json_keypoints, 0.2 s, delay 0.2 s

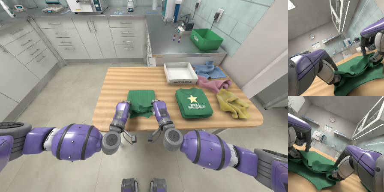R 458 -49 842, 64 23 -73, 74 3 67, 5, tips 15 33 124, 15 62 125, 7 44 74, -10 41 66. L 451 77 843, 66 -19 -73, -74 -2 -67, 6, tips 15 -32 124, 16 -62 125, 6 -43 74, -10 -40 66. Base. Head 0 52. Camera 160 0 1312, 62 0 -78, 0 -100 0
{"right": {"points": [380.9, -76.2, 929.4, 448.7, -49.0, 833.5, 467.4, -48.2, 850.2], "thumb": [15.1, 32.5, 124.2], "index": [15.4, 61.5, 124.9], "middle": [6.7, 43.7, 74.1], "ring": [-10.1, 40.7, 65.6]}, "left": {"points": [372.2, 99.0, 930.0, 441.8, 76.5, 834.0, 460.8, 77.0, 851.1], "thumb": [15.3, -31.9, 123.8], "index": [15.7, -61.5, 125.0], "middle": [6.1, -43.5, 73.9], "ring": [-9.9, -40.3, 65.9]}, "base": [0.0, 0.0, 0.000], "head": [-0.002, 0.902]}

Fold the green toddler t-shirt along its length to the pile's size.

{"right": {"points": [378.1, -76.5, 927.2, 447.7, -49.2, 832.8, 463.0, -48.5, 846.5], "thumb": [16.2, 43.1, 121.1], "index": [17.3, 51.8, 122.1], "middle": [6.7, 43.7, 68.8], "ring": [-10.1, 40.7, 61.3]}, "left": {"points": [369.3, 98.9, 927.3, 441.0, 76.5, 833.1, 455.9, 76.9, 846.5], "thumb": [16.3, -41.8, 120.9], "index": [17.5, -51.1, 122.2], "middle": [6.1, -43.5, 70.5], "ring": [-9.9, -40.3, 62.9]}}
